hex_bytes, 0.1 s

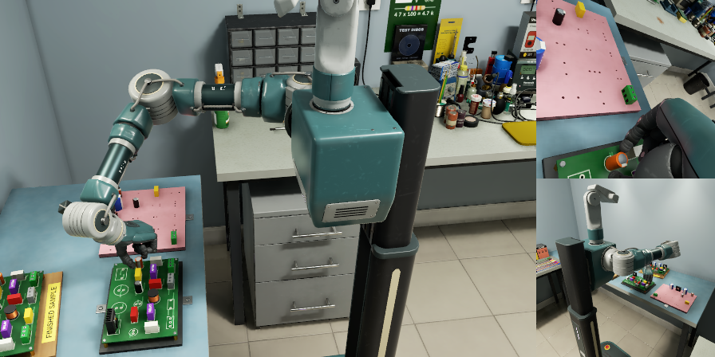R -302 844 906, 2 100 1, 57 -2 82, 11, tips 15 28 124, 15 66 125, 6 43 69, -10 41 62, -22 39 56. Base. Camera 885, 0 56 83, 100 0 0

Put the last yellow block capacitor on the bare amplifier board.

81282379A8017FE80EE7D80A82A7F98077DF7FA7FD807811800800800803801813800800800
